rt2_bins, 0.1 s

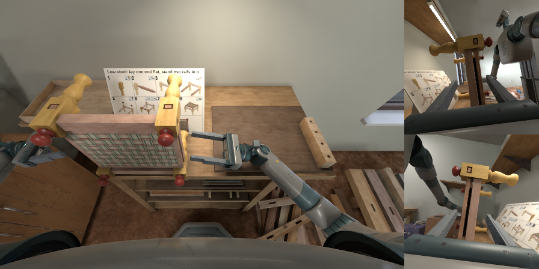R 424 29 165, 0 97 26, 100 0 0, 87. L 426 466 183, 3 -97 24, -100 -3 1, 88. Base. Head 0 54. Camera 125 3 650, 58 0 -81, 0 -100 0

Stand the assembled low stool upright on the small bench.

0 128 129 129 128 128 128 81 127 124 127 128 128 128 80 128 128 128 128 128
